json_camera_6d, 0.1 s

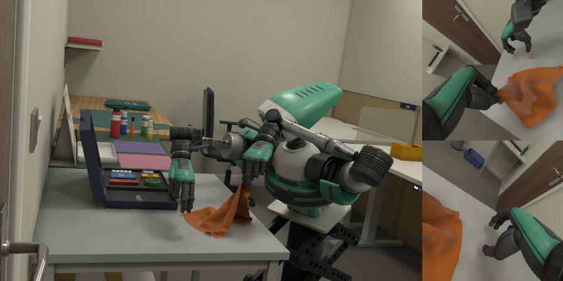R -79 191 1394, -10 98 17, 19 18 -97, 46, tips 15 16 124, 24 77 125, 6 77 125, -10 40 66, -21 39 60. L 112 131 1445, -14 98 14, 49 -6 87, 0, tips 14 -38 125, 24 -47 124, 5 -47 125, -10 -43 56, -22 -42 51. Base. Camera 541, 12 -97 -19
{"right": {"position": [-0.079, 0.191, 1.394], "rotation": [0.977, 0.068, 0.201, 0.186, 0.182, -0.966], "gripper": 0.046, "thumb": [0.015, 0.016, 0.124], "index": [0.024, 0.077, 0.125], "middle": [0.006, 0.077, 0.125], "ring": [-0.010, 0.040, 0.066], "little": [-0.021, 0.039, 0.060]}, "left": {"position": [0.112, 0.131, 1.445], "rotation": [-0.863, -0.191, 0.468, 0.486, -0.060, 0.872], "gripper": 0.000, "thumb": [0.014, -0.038, 0.125], "index": [0.024, -0.047, 0.124], "middle": [0.005, -0.047, 0.125], "ring": [-0.010, -0.043, 0.056], "little": [-0.022, -0.042, 0.051]}, "base": [0.000, 0.000, 0.000]}

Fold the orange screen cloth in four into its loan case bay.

{"right": {"position": [-0.079, 0.191, 1.394], "rotation": [0.977, 0.068, 0.201, 0.186, 0.182, -0.965], "gripper": 0.046, "thumb": [0.015, 0.016, 0.124], "index": [0.024, 0.077, 0.125], "middle": [0.006, 0.077, 0.125], "ring": [-0.010, 0.040, 0.066], "little": [-0.021, 0.039, 0.059]}, "left": {"position": [0.112, 0.131, 1.446], "rotation": [-0.863, -0.191, 0.468, 0.486, -0.060, 0.872], "gripper": 0.000, "thumb": [0.017, -0.053, 0.120], "index": [0.022, -0.042, 0.122], "middle": [0.005, -0.041, 0.122], "ring": [-0.011, -0.043, 0.056], "little": [-0.021, -0.042, 0.051]}, "base": [0.000, 0.000, 0.000]}
